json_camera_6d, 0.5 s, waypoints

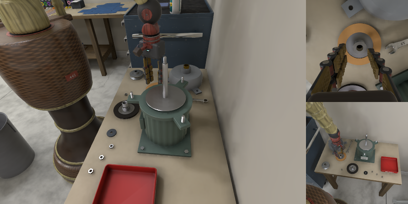R 8 -97 737, 7 75 66, 79 36 -49, 45. Camera 1191, -6 -75 -66
{"arm": {"position": [0.008, -0.097, 0.737], "rotation": [0.607, -0.553, 0.570, 0.792, 0.359, -0.494], "gripper": 0.045}}

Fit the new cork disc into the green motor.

{"arm": {"position": [0.015, -0.098, 0.737], "rotation": [0.607, -0.553, 0.571, 0.792, 0.359, -0.494], "gripper": 0.045}}
